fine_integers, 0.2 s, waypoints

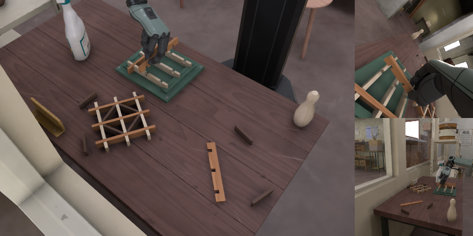R 559 -184 83, 38 1 -92, 14 99 6, 3, tips 20 44 148, 31 66 150, 8 65 150, -13 51 68. Base. Camera 1151 296 777, -50 -33 -80, -52 85 -2
55911,-18390,8273,2057,27424,502,255,1973,4354,14818,3062,6554,14966,804,6485,15002,-1343,5128,6767,0,0,0

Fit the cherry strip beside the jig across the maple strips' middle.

55871,-18372,7764,2057,27522,409,0,2341,7412,13473,2738,5044,14302,667,4880,14105,-1341,5210,6693,-7,0,-1
